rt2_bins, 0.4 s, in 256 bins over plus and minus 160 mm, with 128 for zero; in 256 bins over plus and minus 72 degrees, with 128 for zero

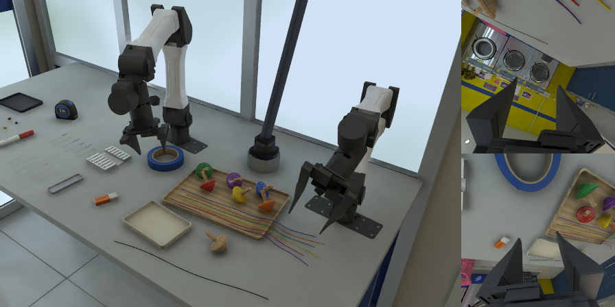R 280 -185 115, 6 23 -97, -67 73 13, 66. L 274 299 133, 90 -2 -44, -11 96 -27, 75. Camera 933 603 750, -66 -52 -54, -63 78 2

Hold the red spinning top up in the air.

0 110 188 119 102 149 171 31 128 128 128 128 128 128 0
